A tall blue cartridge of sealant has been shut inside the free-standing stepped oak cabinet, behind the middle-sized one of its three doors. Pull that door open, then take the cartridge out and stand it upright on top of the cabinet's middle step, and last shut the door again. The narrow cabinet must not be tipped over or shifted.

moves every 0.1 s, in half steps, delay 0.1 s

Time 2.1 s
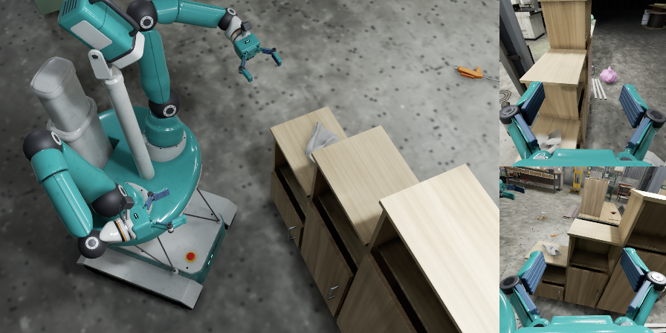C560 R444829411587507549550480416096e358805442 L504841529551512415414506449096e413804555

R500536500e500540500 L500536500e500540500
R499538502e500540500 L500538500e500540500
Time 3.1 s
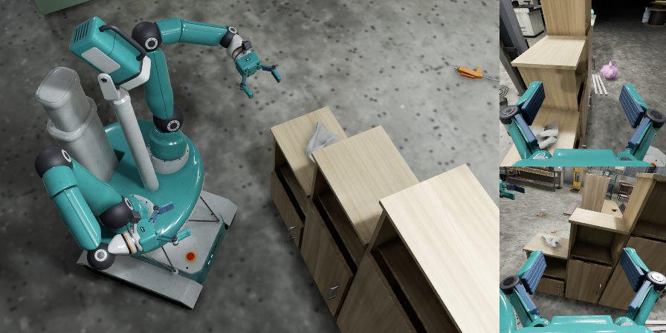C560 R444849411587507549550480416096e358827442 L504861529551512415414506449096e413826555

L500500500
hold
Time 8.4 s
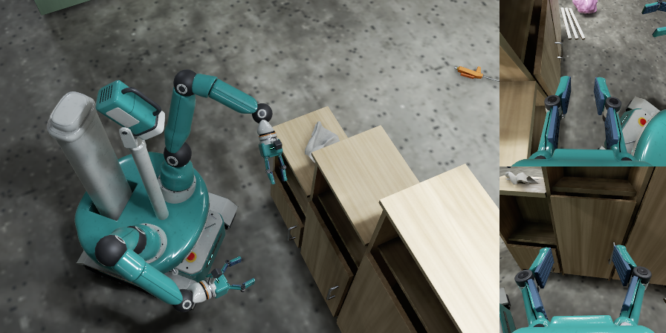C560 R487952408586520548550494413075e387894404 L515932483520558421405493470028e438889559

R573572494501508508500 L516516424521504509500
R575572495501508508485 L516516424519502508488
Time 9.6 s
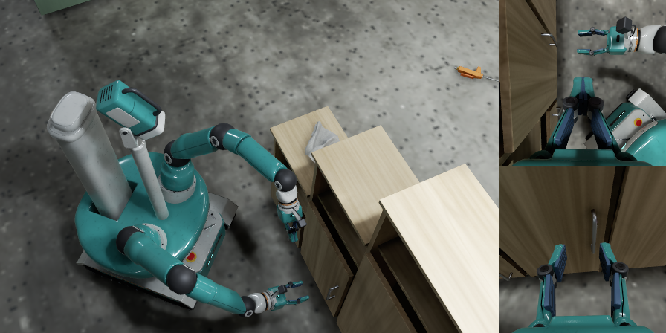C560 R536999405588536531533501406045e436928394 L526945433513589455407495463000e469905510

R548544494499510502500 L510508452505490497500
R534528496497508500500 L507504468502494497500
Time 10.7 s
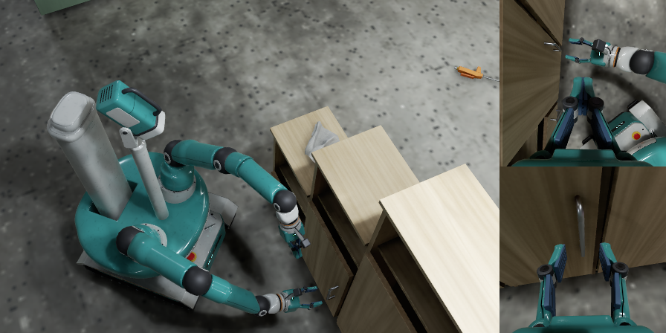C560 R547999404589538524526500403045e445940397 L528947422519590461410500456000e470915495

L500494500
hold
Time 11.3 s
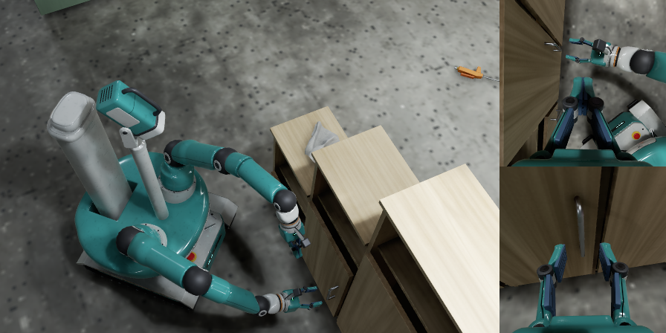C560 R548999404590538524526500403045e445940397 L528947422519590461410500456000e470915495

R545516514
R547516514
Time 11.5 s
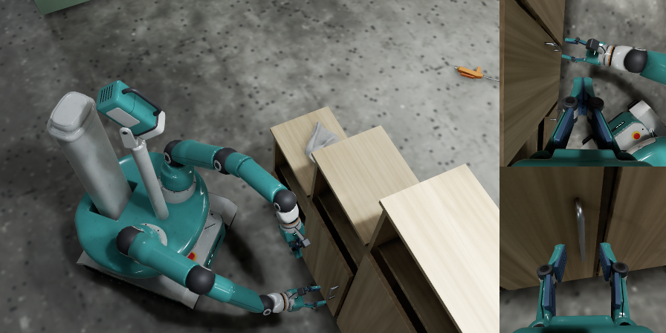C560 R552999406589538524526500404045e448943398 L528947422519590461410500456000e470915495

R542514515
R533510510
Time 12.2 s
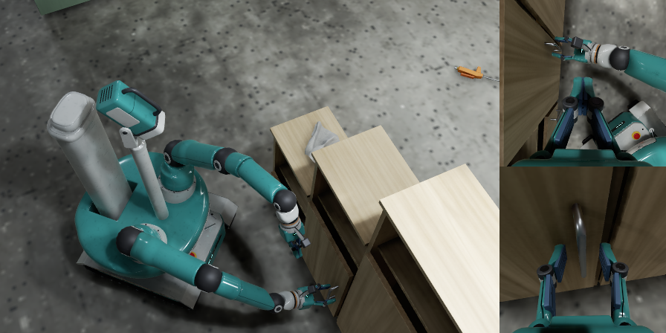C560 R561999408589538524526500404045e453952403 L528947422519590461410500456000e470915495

R499498502500500500460
hold
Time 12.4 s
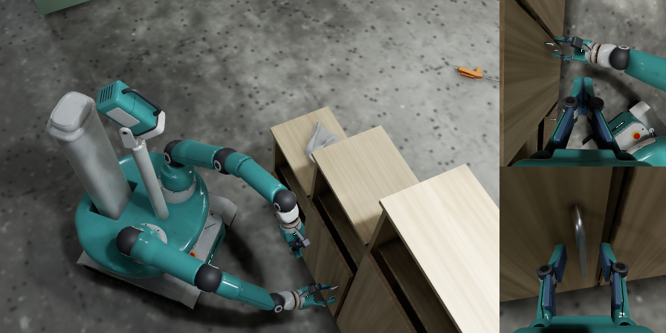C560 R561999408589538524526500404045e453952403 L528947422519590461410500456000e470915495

R500496500500500500461
hold
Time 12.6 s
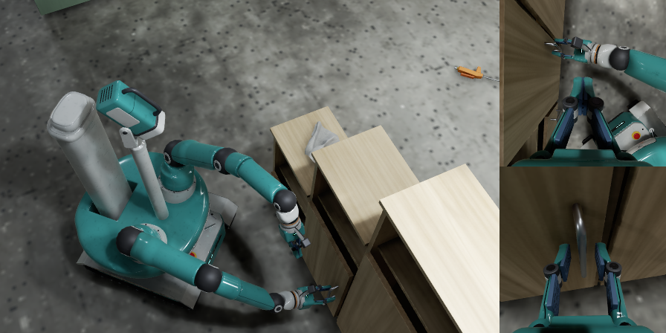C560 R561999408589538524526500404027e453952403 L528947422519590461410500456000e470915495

hold
hold
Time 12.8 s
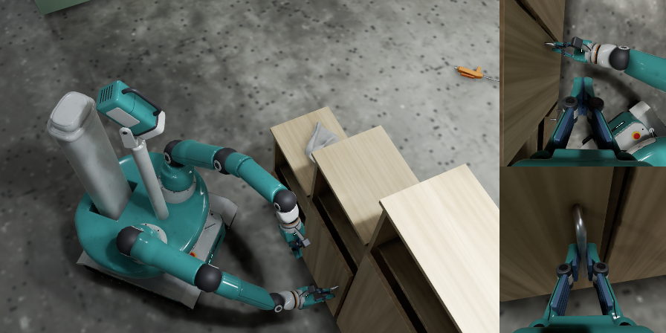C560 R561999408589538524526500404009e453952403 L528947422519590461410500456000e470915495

R498496499
R491496498
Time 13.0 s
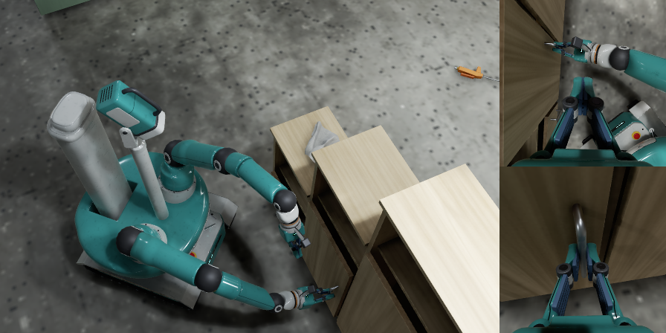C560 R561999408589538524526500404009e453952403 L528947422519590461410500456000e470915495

R484496495500502500500
R475496493500504500500
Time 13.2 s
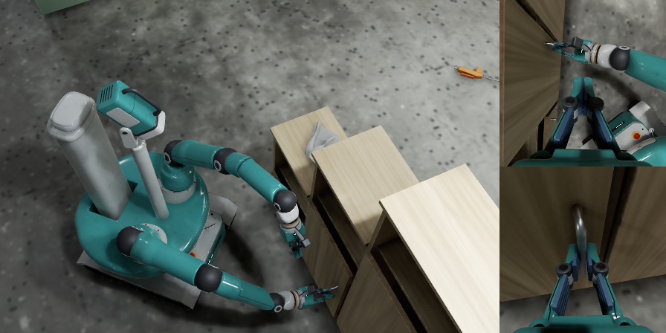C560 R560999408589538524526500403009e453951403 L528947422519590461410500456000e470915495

R468496493
R461496492500504500500
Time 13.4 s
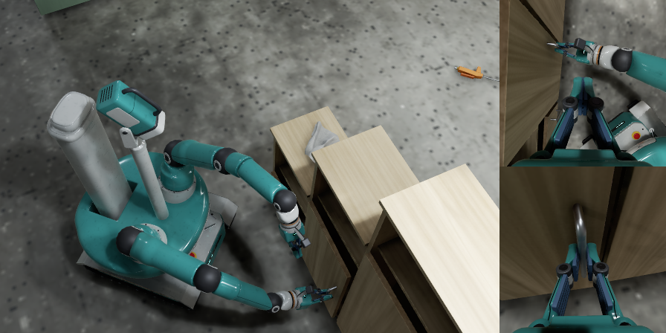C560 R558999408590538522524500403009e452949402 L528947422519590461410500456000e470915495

R452496490500506500500
R438496492500508500500
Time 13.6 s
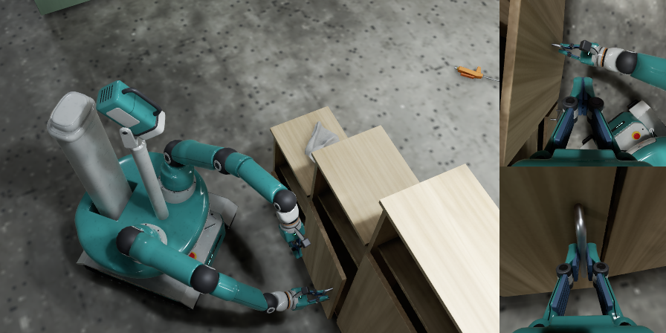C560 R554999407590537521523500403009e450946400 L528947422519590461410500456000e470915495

R427496493500510500500
R419496500500510500500
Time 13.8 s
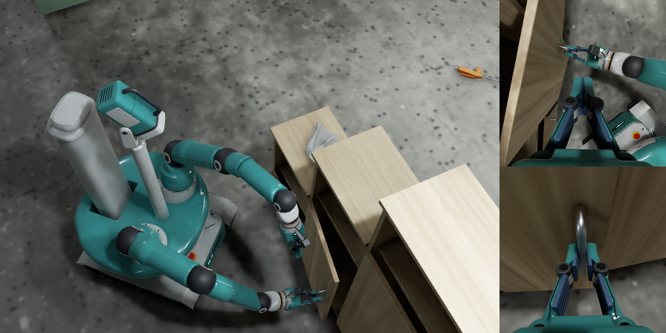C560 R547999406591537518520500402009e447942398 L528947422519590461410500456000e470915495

R415496505502510501500
R416496510502510501500
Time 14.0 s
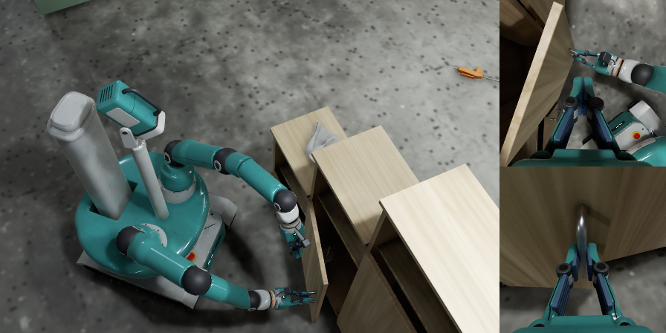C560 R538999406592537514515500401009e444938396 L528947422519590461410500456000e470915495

R416496516500510500500
R419498523500508500500
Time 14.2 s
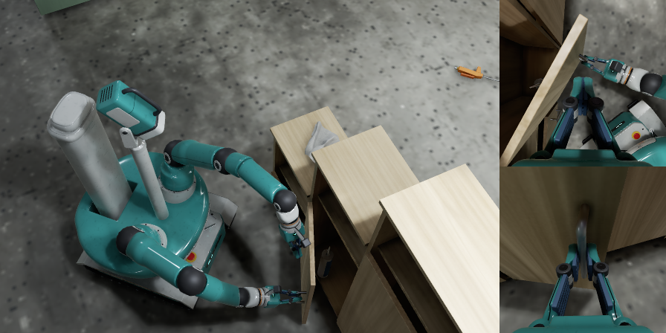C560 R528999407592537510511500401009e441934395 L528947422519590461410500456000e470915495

R422498525500506500500
R425498531
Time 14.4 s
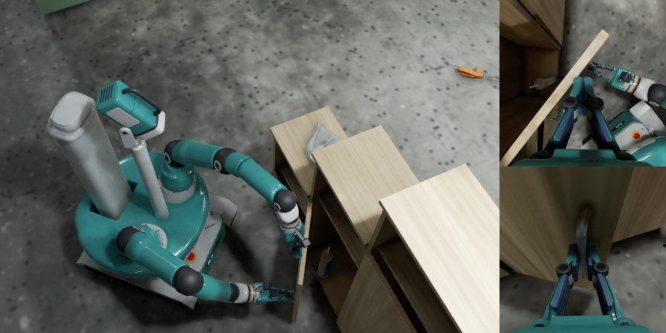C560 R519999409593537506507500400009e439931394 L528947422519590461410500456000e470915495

R433498531502502501500
R448498528
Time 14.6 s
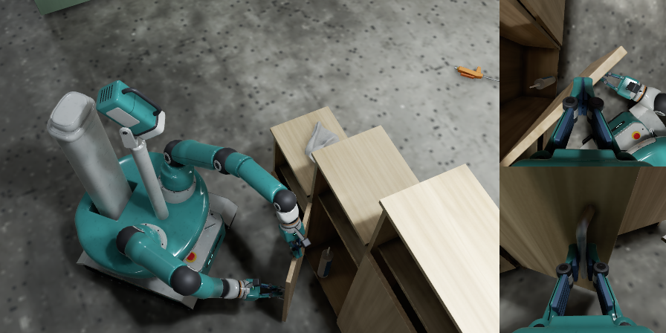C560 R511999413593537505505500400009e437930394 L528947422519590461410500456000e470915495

R464498520
R481498511500498500500
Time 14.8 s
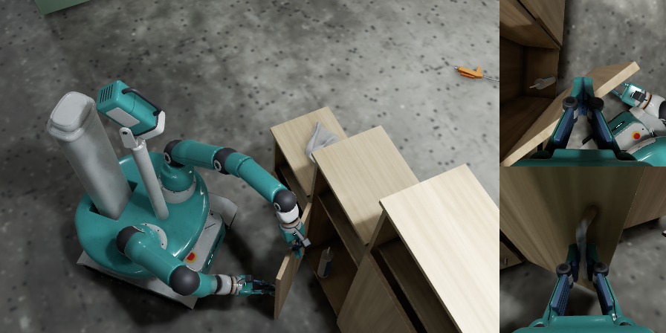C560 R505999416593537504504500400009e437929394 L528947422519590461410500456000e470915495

hold
hold
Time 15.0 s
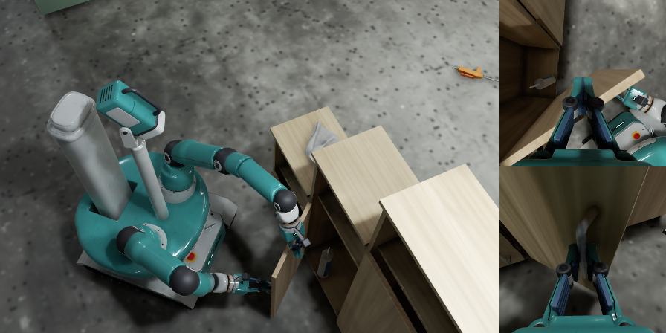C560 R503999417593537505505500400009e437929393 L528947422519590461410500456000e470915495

R498498499500500500527
hold
hold
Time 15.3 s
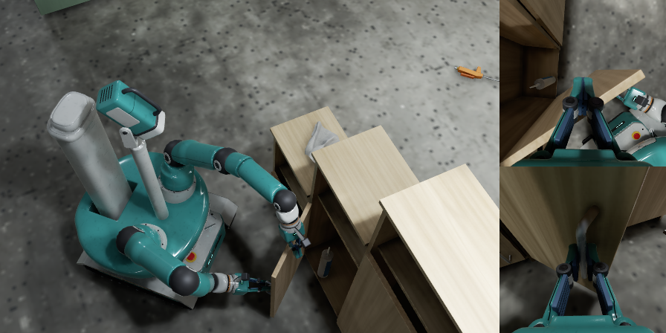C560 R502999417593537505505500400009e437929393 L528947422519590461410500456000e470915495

hold
R502496501
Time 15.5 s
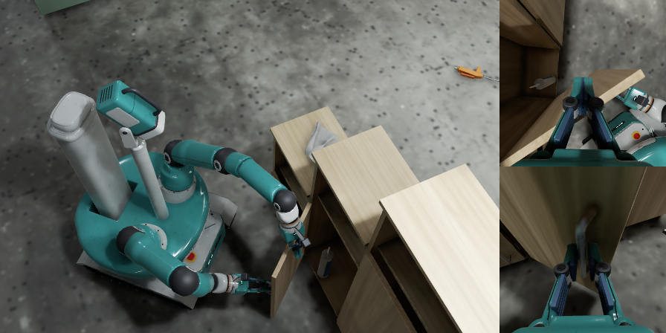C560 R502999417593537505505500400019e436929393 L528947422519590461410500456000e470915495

hold
R499496502 L499500502
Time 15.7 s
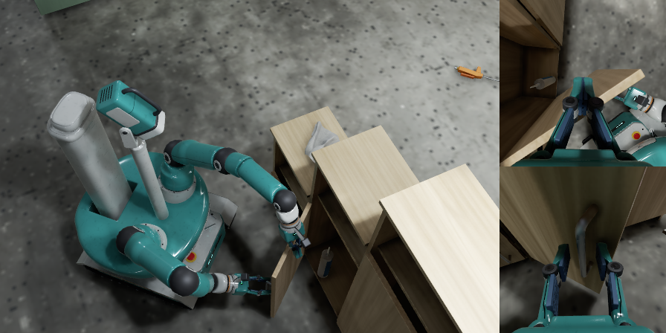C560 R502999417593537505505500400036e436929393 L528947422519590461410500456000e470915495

R482490501 L499512502504502501500
R460482496 L498524503508504503500
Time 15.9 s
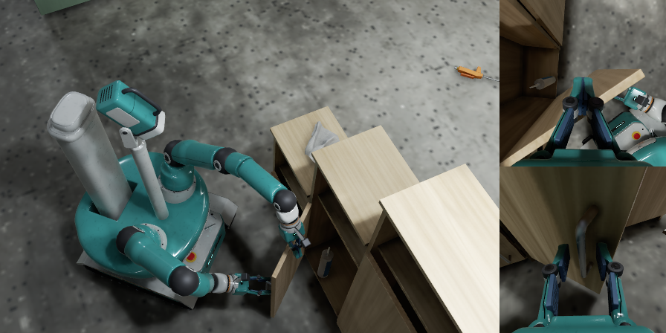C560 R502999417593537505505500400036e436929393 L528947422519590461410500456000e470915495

R440480479500498500500 L496540502508504506500
R434482458500496500500 L495546503508504506500
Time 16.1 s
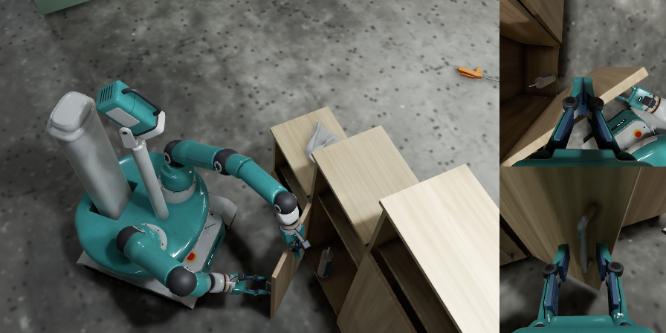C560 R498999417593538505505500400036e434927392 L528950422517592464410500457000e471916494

R442494434500498500500 L488546506506504502500
R460506421497502500500 L477538510503504500500
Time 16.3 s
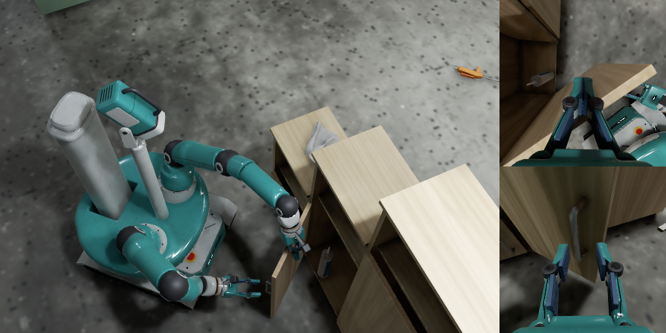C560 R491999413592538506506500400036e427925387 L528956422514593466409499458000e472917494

R484512429497506500500 L456520521500506500500
R509514446500506500500 L437506529500508500500
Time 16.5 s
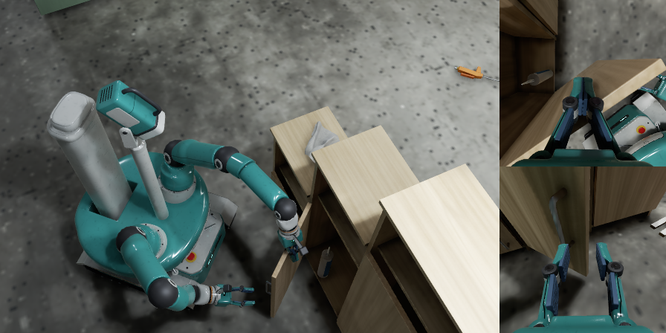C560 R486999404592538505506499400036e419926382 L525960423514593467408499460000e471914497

R531512471 L430498537501510498500
R544514489501500498509 L432496541500510500500
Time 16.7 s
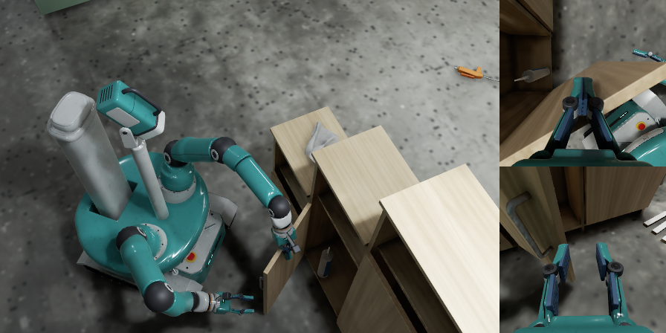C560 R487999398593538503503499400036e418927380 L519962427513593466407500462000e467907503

R557514509500496497500 L436498546502508501500
R563514526501492498517 L440498547502508501500
